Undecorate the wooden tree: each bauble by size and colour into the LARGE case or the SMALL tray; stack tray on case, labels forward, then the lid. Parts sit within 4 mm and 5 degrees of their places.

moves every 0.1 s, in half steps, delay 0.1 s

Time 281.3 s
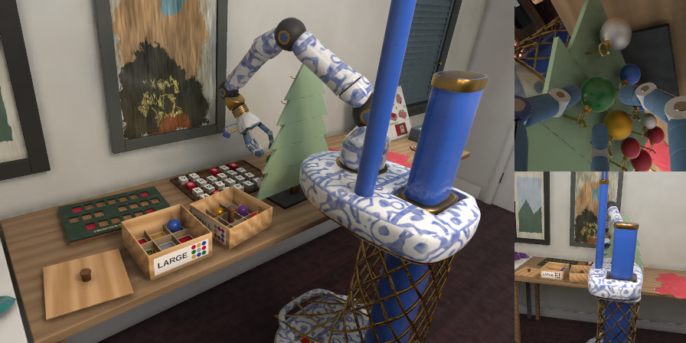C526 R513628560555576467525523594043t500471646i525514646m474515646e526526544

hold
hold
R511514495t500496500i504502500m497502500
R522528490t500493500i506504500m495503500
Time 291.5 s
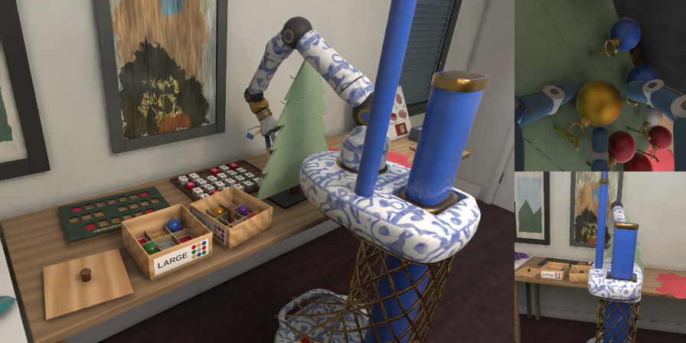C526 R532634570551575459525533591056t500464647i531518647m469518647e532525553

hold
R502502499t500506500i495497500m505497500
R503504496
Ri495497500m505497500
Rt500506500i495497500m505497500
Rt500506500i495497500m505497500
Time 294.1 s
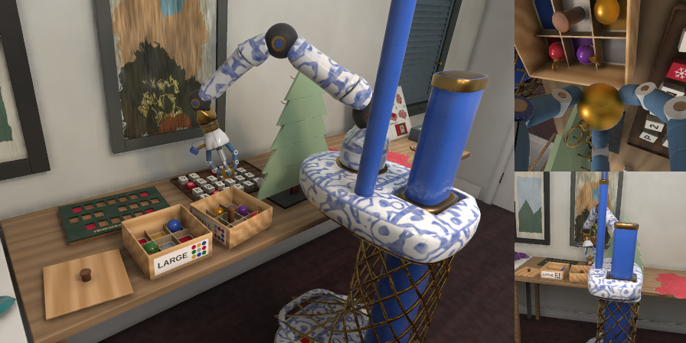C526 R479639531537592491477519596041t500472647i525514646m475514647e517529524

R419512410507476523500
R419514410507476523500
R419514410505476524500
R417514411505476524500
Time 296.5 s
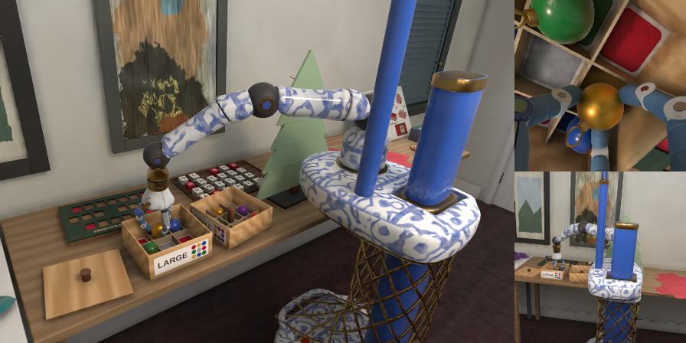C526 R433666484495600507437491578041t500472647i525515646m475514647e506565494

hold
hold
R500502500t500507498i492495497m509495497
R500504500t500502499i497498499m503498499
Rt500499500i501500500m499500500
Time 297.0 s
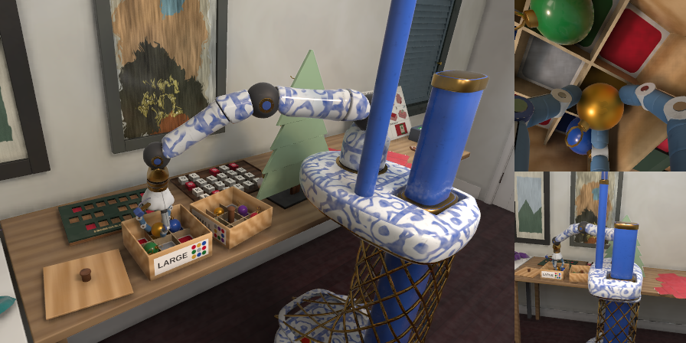C526 R433666484495600507437491577042t500471647i525514646m475514647e506565494

Rt500499500i501501500m499501500
R501500502t500498500i501501500m498501500
R501498502t500498500i502501500m498501500
R500490500t500496500i503502500m497502500
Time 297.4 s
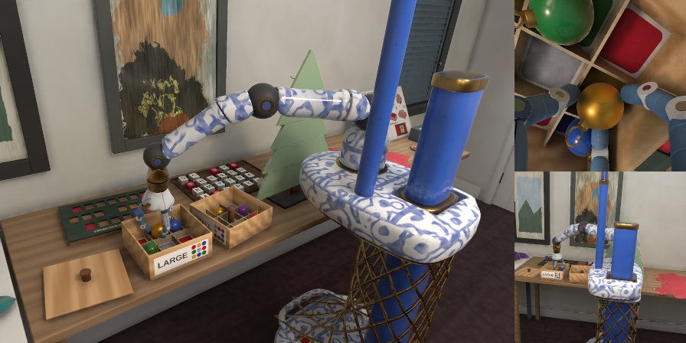C526 R433667484495600507437491577046t500469647i526516647m473515647e506565494

R500476500t500497500
R503452501i502501500
R509432509504500498500
R535434536511504490500
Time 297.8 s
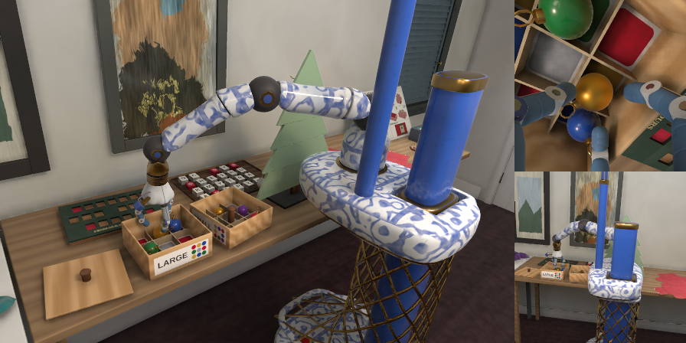C526 R433660484494600507437491577052t500466647i529517647m470517647e507560494

R564448564518508482500
R579462581521512479500
R583470589520514477500
R581476594515516477500
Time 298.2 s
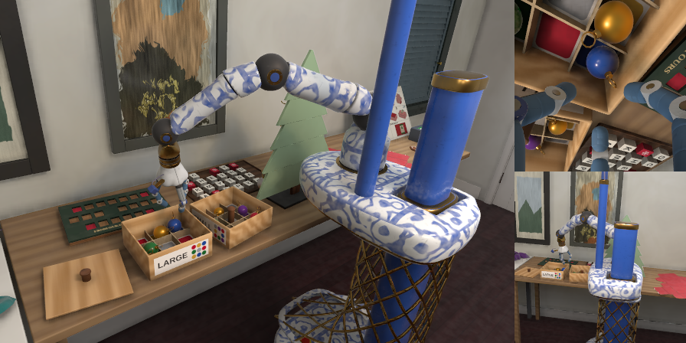C526 R447649498506598519441488580053t500466647i529517647m470517647e511546495

R582478596513518476500
R581480599510520480500
R579480599508522480500
R580480601504524480500
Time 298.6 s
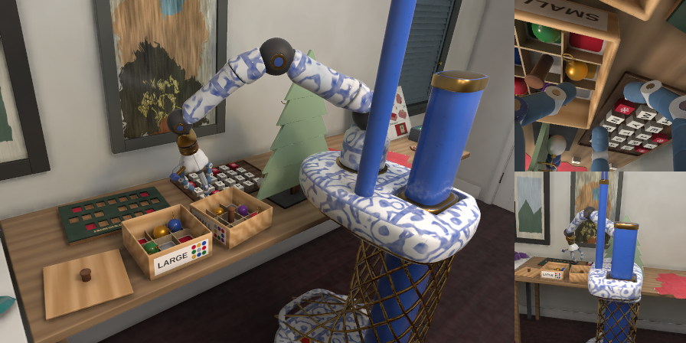C526 R464645518523594525450490586053t500466647i529517647m470517647e514536501

R579480599502524481500
R580480601500526482500
R579480599498528483500
R579480599497528484500
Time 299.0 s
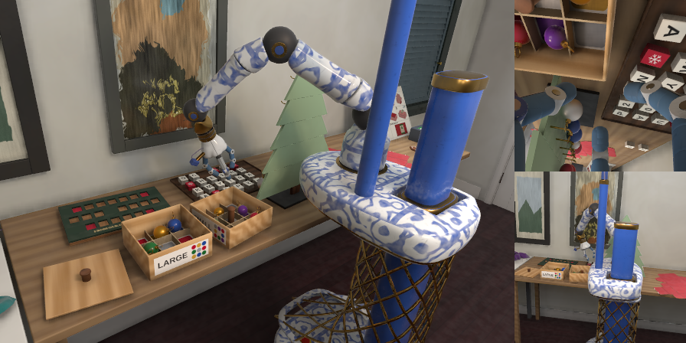C526 R481640539539590520465494594053t500466647i529517647m470517647e516530511

R581478599495526485500
R584476595493526486500
R584474595493526486500
R587474591490526485500
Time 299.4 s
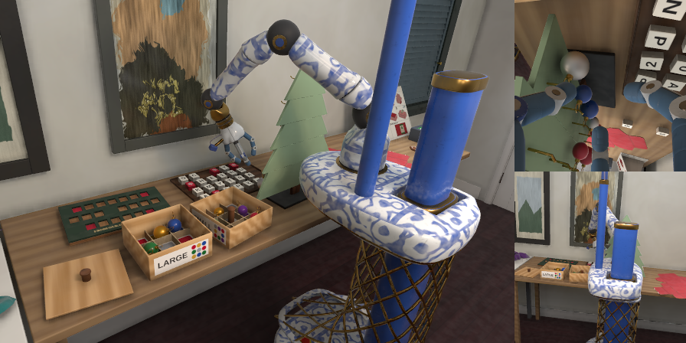C526 R499635559550586507484501599053t500466647i529517647m470517647e519526524

R591474587489526486500
R595474581485524487500
R598474575483522488500
R601476562484518490500e526498554
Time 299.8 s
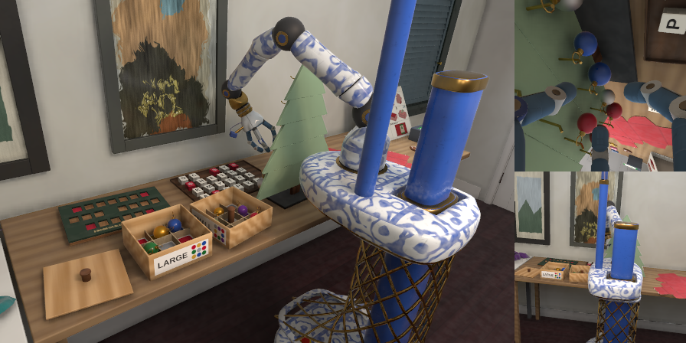C526 R518630577558581489503512599053t500466647i529517647m470517647e524525539

R599478548483514493500
R582488522487508495500
R562500503492504497500
R534502497
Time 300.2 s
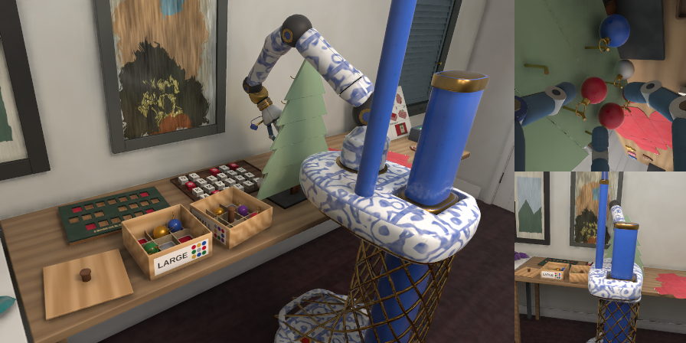C526 R537626584560576475512522597053t500466647i529517647m470517647e530523549

hold
R502500499
hold
R502502499t500503500i498499500m502499500
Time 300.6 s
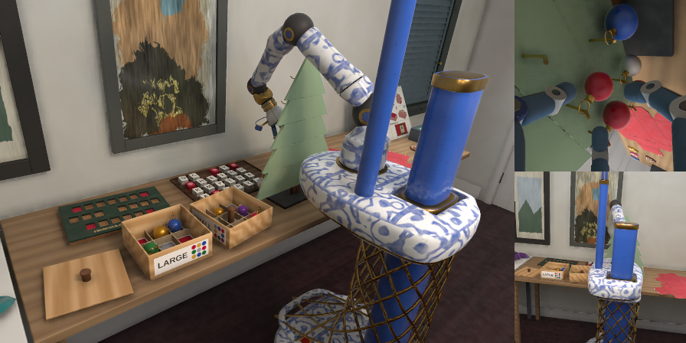C526 R540627584560576475513522597053t500466647i529517647m470517647e532522549

R511514495t500504499i495497499m505497499
R522528490t500502500i498499500m502499500
R525532488
R523528489
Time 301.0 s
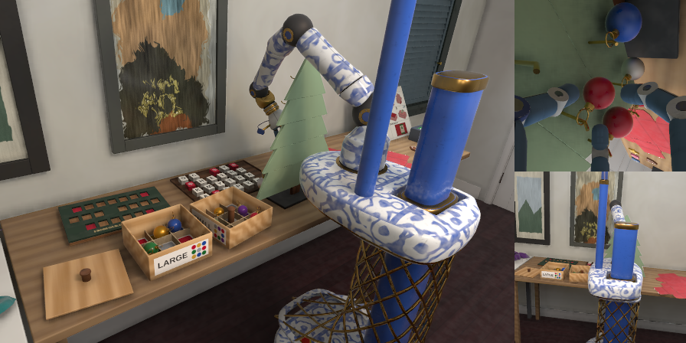C526 R543630583560576475513522597046t500469646i527515646m473515647e531523550

R514518493
hold
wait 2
R502500499t500505500i496497500m505497500
R504504498
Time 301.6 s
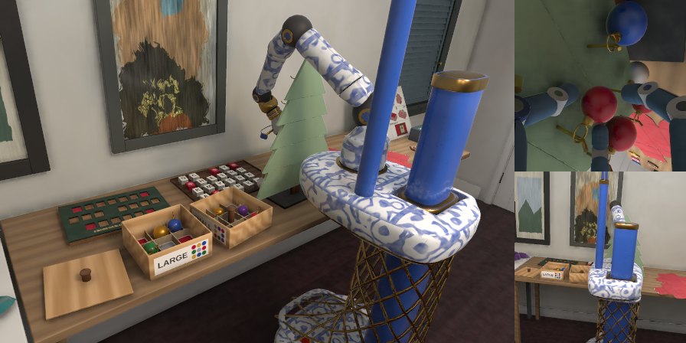C526 R546634581560576475513522597047t500468647i527516647m473516647e531524550

Rt500505500i495497500m505497500
Rt500505500i495497500m505497500
Rt500505500i495498500m505497500
Rt500501500i499500500m503499500
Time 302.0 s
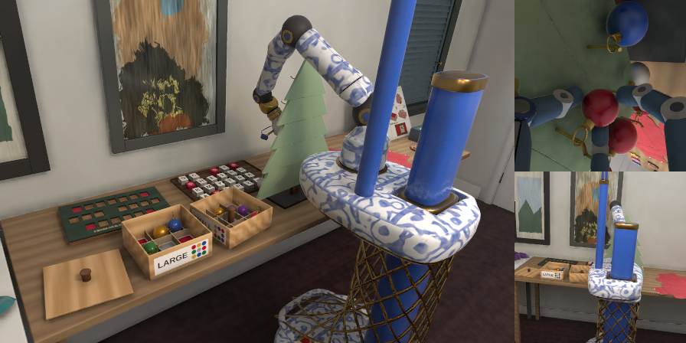C526 R546634581560576475513522597036t500474647i522513647m478513647e531524550

Rt500503499i495497498m505497498
R500498500t500507497i491495496m509495495
R497494504t500510496i488493494m512493494
R493490508
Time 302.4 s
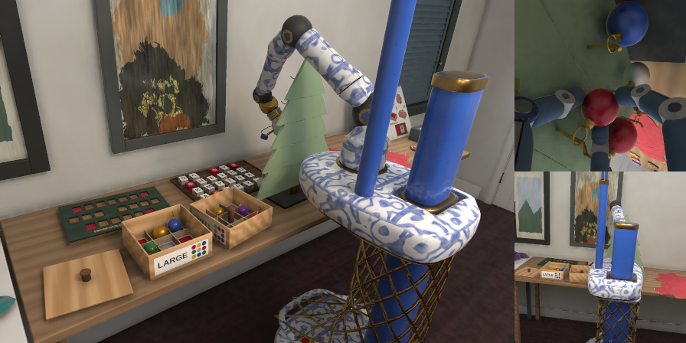C526 R546634581560576475513522597034t500475647i521512647m479512647e531524550

R484486517
R471484523
R443486512501500506500
R419494493502498513500
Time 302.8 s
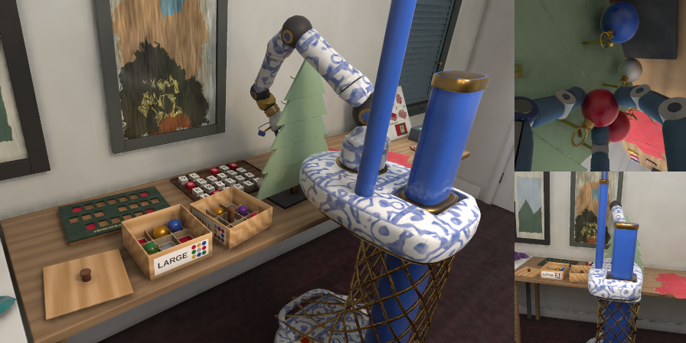C526 R542631584560576475513522597032t500476647i521512646m479512647e531524551

R404502462505496520500
R397508434503492525500
R401512415503488530500
R411514408503484530500
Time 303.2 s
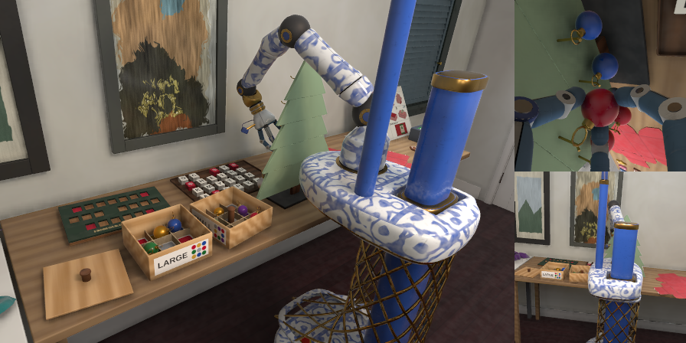C526 R523632577551583478507521597032t500476647i521512646m479512647e529523546

R418516404504482531500
R421516401502480532500
R424516399502478532500
R428518397504478531500
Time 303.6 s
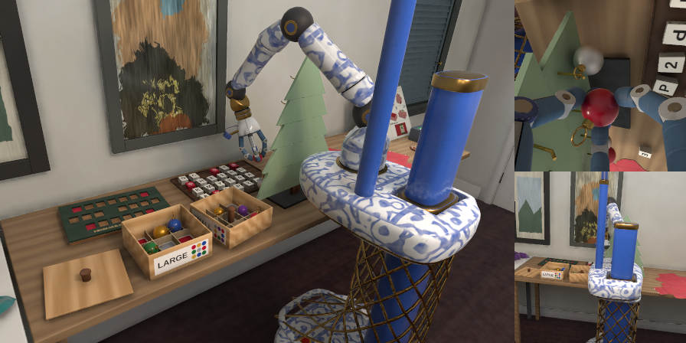C526 R504635557534593486489519598032t500476647i521512646m479512647e529517535

R431518398505476533500
R432520397505474533500
R432520397505474533500
R432520397507474532500
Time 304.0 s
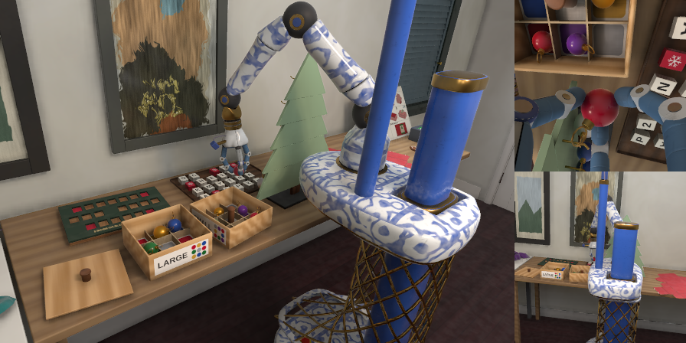C526 R489639536513599494469510594032t500476647i521512646m479512647e529514524

R433520403507476532500
R438520412506478530500
R449516431505482524500
R460512450503486521500
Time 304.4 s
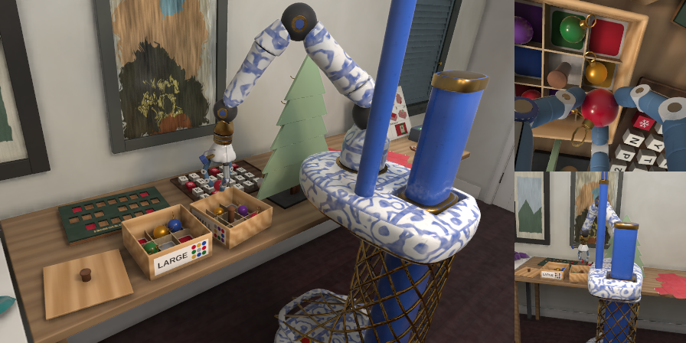C526 R474644515492600499452497588032t500476647i521512646m479512647e527515513

R479508475
R492502493
hold
hold
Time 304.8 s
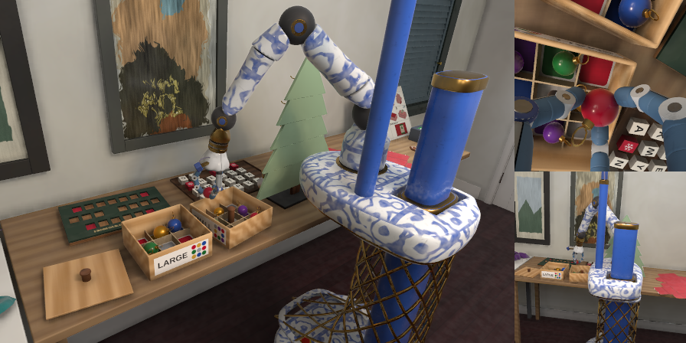C526 R469646508483599499447492584032t500476647i521512646m479512647e526517509

R501532502i490493495
R501562502
R500576500
R500572500
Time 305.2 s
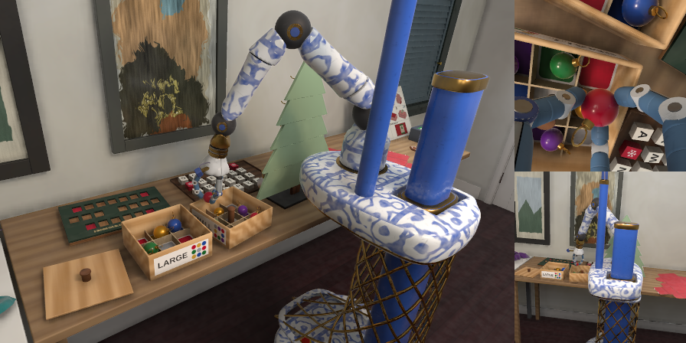C526 R469652508483599499447492584032t500475647i521512646m479512647e522521509

R501556502
R501538502
R500518500501500502500
hold
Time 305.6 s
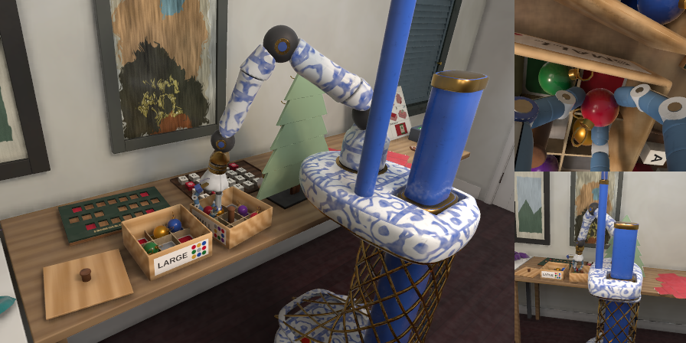C526 R469665508483599499447492584032t500475647i521512646m479512647e516530509

hold
hold
R501502502t500505498i495497498m505497498
R500504500t500499500i499500500m501500500
R500504500i501500500m499500500
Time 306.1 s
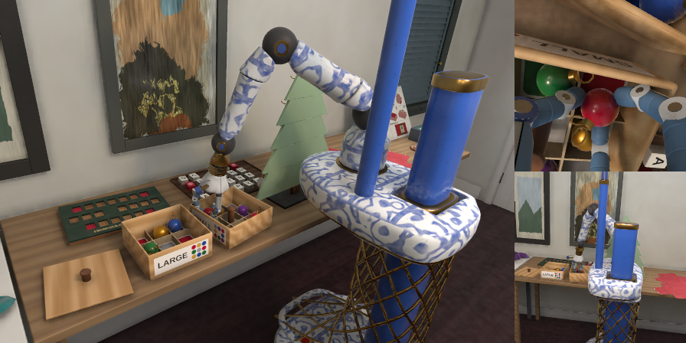C526 R469665508482598499447491584033t500475647i521512646m479512647e516530509

Rt500498500i501501500m498501500
Rt500498500i502501500
R500500500t500498500m497502501
R500490500t500498500i502501500m496502501
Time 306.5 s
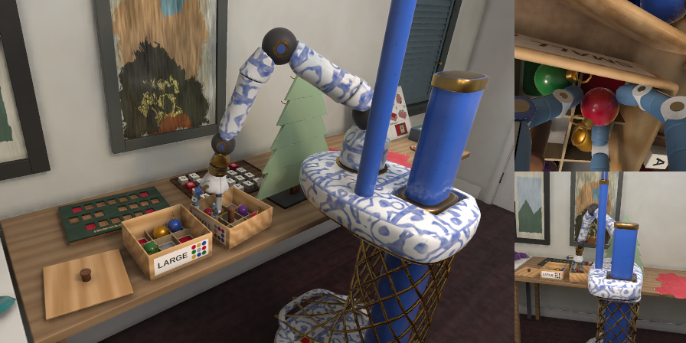C526 R469665508482598499447491584036t500473647i523513647m479512646e516531509

R501476502i501501500m495503501
R501452502
R503430507497498499500m499501500
R517418534493492495500i500501500
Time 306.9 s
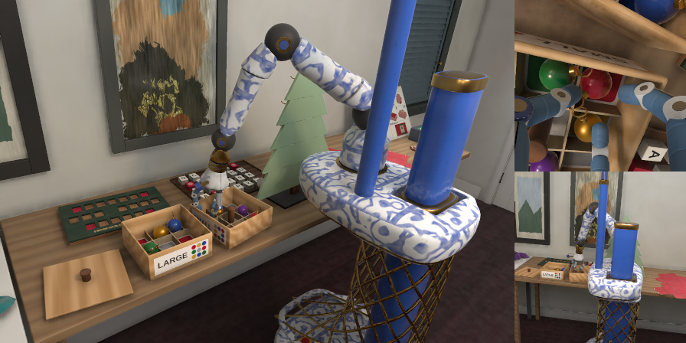C526 R469660509482598499447491584042t500471647i525514647m475515647e518527509

R530416566487484491500
R538422584483480488500
R541426589483476488500
R546432591483474488500
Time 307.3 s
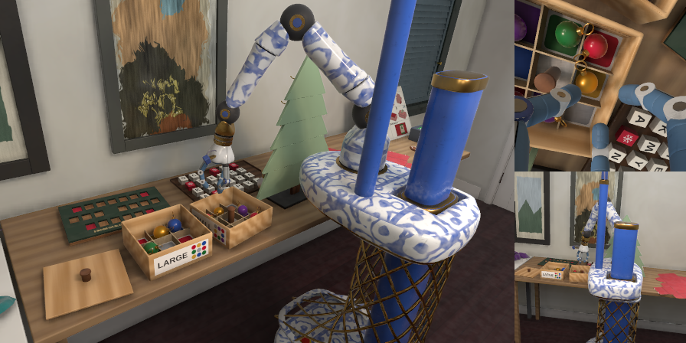C526 R474643520488599490439500579043t500471647i525514647m474515647e529515525

R550434594483472488500
R552436595483472488500
R554438594486470489500
R557442595487470491500
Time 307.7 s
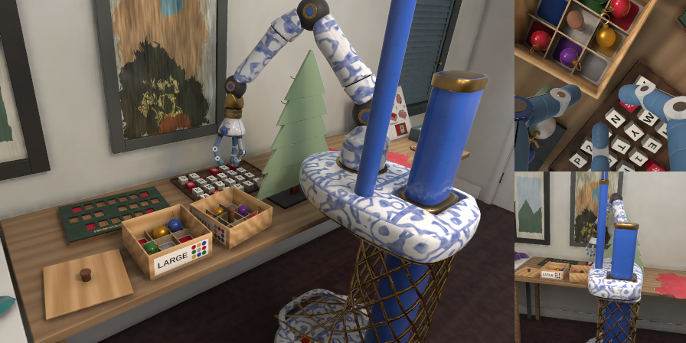C526 R484629539498598478425513565043t500471647i525514647m474515647e541509542

R561446595487468491500
R565450593485466492500
R569456591486466494500
R575462590486466494500
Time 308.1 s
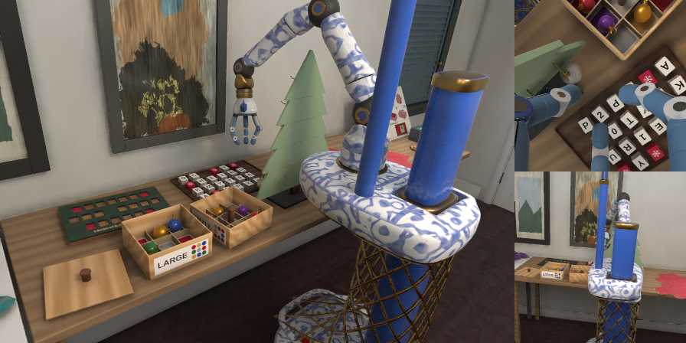C526 R497617558509595470413523544043t500471647i525514647m474515647e550508550

R581470590488466493500
R585480588486466494500
R589490583484466494500
R594504579482468495500
